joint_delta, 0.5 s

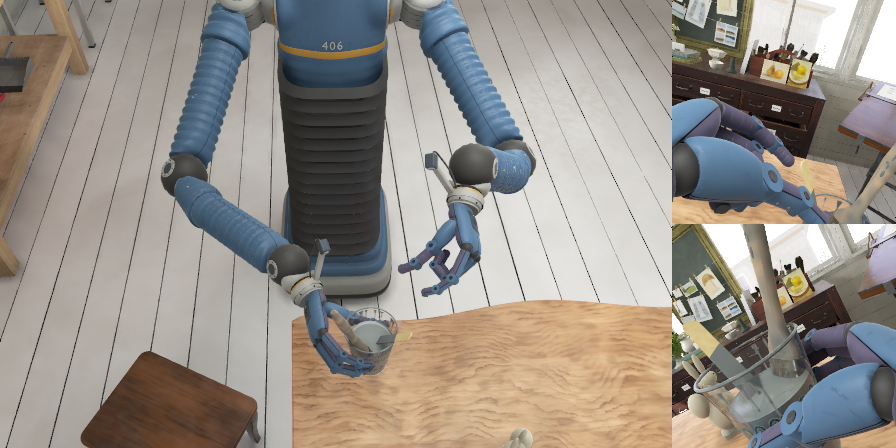R joints 67 18 -52 74 -150 24 -80, 1024 74 1020, 35 91 -21, 93 -33 13, 82, tips 14 -7 144, 22 92 142, 5 89 142, -11 86 138. L joints 66 25 -29 90 34 -61 79, 979 144 1160, 49 -72 -49, -86 -47 -17, 31, tips 16 -9 144, 15 -74 142, 6 -35 79, -9 -32 70. Torso joints 304. Camera 1579 9 2014, -65 0 -76, 1 100 -1

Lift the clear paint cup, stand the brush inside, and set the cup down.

R500501500502499501500485t501512503i500492500m500495499r500498500 L501500500499502500499499t499500500i500500500m501500501r500500499
